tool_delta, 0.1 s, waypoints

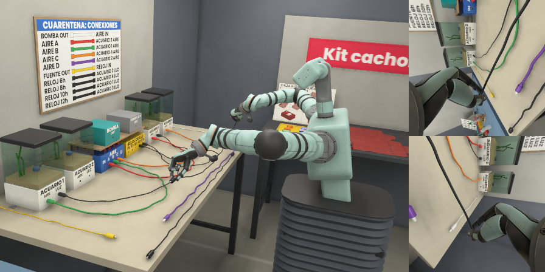R 217 538 2020, 22 71 66, -95 0 32, 0, tips 13 32 104, 13 48 104, 6 37 56. L -67 537 1197, -23 71 -66, 94 1 -33, 0, tips 13 -30 104, 14 -47 105, 6 -37 56. Base. Camera 1501, 2 30 95, 100 -7 0

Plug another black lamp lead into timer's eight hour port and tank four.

R500500500500500500501t500502500i500497499m500500500 L501499500500500500501t500497499i500503499m500500499 B499500500
